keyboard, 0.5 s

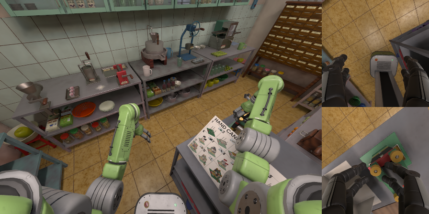R 503 538 410, 0 100 -1, 100 0 -6, 41, tips 18 -28 146, 18 29 146, -18 23 146, -18 -23 146. L -145 624 323, 0 100 0, 100 0 -1, 126, tips 18 74 147, 18 -74 147, -18 -74 147, -18 74 147. Base. Camera 713, 0 72 69, 100 0 0

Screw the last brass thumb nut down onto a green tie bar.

R> d1 r1 w3 q60 x6 thumb 0 2 -1 index 0 -3 0
